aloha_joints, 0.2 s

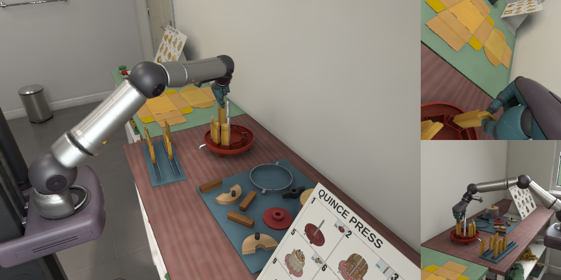R joints -8 58 29 47 6 53 -74, 691 322 169, 20 -2 -98, 7 100 0, 0, tips 15 39 124, 16 57 125, 7 45 62, -10 43 56, -22 42 51. Torso joints 656. Base. Camera 222 -763 736, 30 79 -53, 92 -38 -5
[-0.142, 1.006, 0.505, 0.820, 0.112, 0.933, -1.285, 0.00, 0.015, 0.039, 0.124, 0.016, 0.057, 0.125, 0.007, 0.045, 0.062, -0.010, 0.043, 0.056, -0.022, 0.042, 0.051, 0.656, 0.000, 0.000, 0.000]

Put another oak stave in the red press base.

[-0.142, 1.011, 0.505, 0.821, 0.112, 0.929, -1.289, 0.00, 0.017, 0.053, 0.119, 0.019, 0.043, 0.120, 0.007, 0.045, 0.063, -0.010, 0.043, 0.056, -0.021, 0.042, 0.051, 0.656, 0.000, 0.000, 0.000]
